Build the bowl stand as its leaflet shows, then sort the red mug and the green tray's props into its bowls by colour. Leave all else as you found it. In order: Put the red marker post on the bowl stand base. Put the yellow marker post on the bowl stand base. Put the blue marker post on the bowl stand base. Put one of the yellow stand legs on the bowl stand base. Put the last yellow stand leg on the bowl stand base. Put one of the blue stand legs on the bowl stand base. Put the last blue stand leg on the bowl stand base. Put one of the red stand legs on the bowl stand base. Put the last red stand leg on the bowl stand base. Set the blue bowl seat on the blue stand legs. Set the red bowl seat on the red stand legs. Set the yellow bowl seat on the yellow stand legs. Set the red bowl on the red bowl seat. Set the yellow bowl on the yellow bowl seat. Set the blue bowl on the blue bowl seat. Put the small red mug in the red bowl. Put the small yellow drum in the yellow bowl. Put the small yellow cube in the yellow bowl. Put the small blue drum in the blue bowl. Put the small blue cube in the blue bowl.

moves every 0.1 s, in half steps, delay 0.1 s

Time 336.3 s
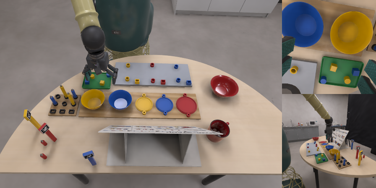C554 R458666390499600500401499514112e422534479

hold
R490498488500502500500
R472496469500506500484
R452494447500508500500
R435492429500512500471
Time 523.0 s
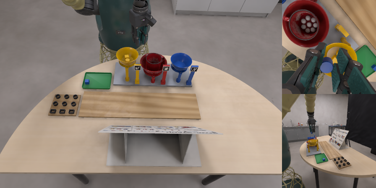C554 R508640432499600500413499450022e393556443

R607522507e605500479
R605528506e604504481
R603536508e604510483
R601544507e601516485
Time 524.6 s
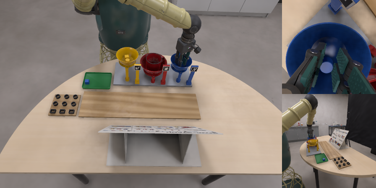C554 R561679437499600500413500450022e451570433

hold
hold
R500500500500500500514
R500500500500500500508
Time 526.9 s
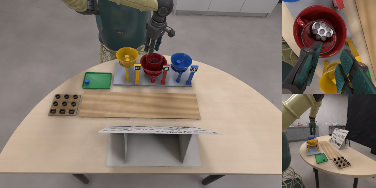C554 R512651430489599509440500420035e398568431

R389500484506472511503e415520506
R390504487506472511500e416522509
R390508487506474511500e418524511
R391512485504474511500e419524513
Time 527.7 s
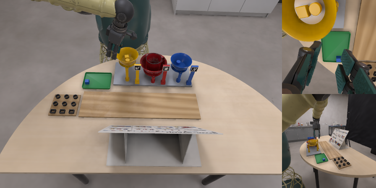C554 R465655423472596507475500403038e361579436

R397542486502476511500e426538521
R401550487502476511500e430540520
R407560486500476510500e437544519
R419572487500480510500e444548513
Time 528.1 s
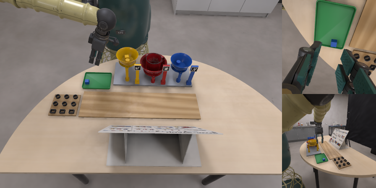C554 R443664420465593503494500400038e345589441

R428580491500484508500e453550508
R444588492499486506500e465548501
R462588496499490506500e479546491
R480576498499494504500e493538486
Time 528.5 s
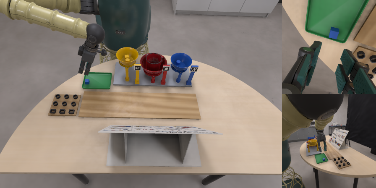C554 R429682417460592498505500400038e337599441

R492556498e499526487
R498528500
hold
hold
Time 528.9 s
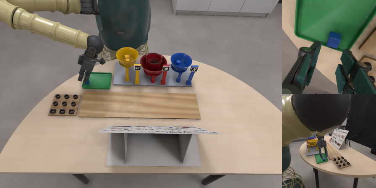C554 R427692417459591498507500400038e337603439

hold
R502510500500498500500
R504522499
R504528499
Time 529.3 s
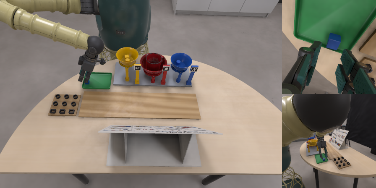C554 R427694417459591497508500400038e338603439

R502526500
R500516502
R500508500
Re494510499
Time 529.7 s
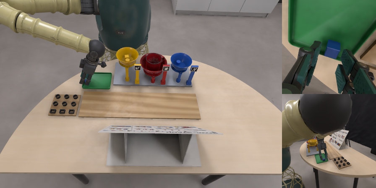C554 R427698417459591497508500400038e338605437

hold
hold
R500500500500500500463
hold
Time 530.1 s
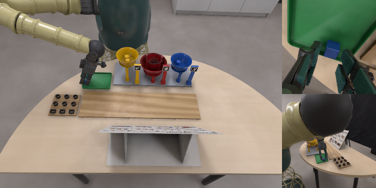C554 R427698417459591497508500400034e338606437

hold
hold
hold
hold
R502474500
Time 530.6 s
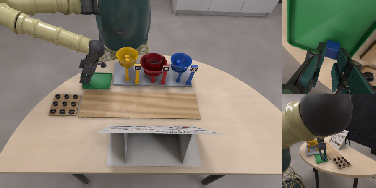C554 R427698417459591497508500400021e338606437

R504446501
R512418503500502500500e500462518
R520404504500506500500e506454518
R536400506500508500500e525444509
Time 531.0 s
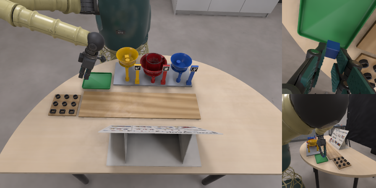C554 R430682417460592497506500400021e338598441

R551404509502512500500e545436501
R568416508502516500500e571412503
R578426509500518500500e582412499
R587434513500522500500e586432490
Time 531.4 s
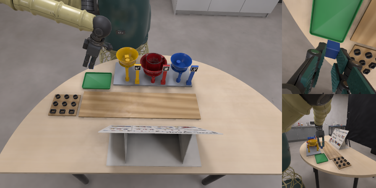C554 R443664419459591502495500400021e351581441

R592448511500524500500e586452482
R598460511500524500500e591460477
R601466514500524500500e595464477
R605472514500524500500e594470479
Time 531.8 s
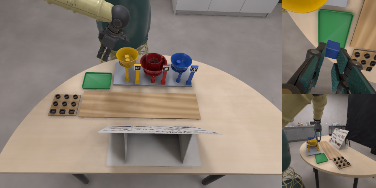C554 R464654422460591509477500403021e371571437

R606480512500526498500e596476482
R608486513500526498500e596480482
R608490513500526498500e596486484
R608496513500526498500e595490486
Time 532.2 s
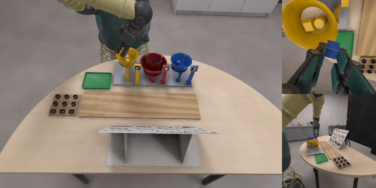C554 R487650425462591517459500409021e393566434

R608502513500526498500e597494488
R608506513500526500500e596498490
R608508513500526500500e594502491
R608512513500526498500e591506493
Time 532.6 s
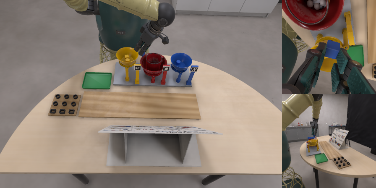C554 R511651428466591524442499419021e415565432

R605516514498526498500e589510495
R605520514498526498500e589514495
R606524512500526498500e589516497
R606530512500526498500e587526494
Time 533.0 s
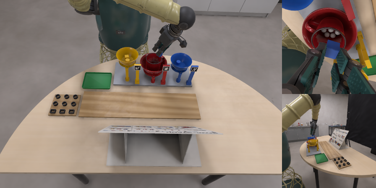C554 R534654432471591530427499431021e435568431

R604534512498526498500e581540487
R600542511498526498500e578544488
R594550510500524498500e577540494
R574564508500518498500e564540495
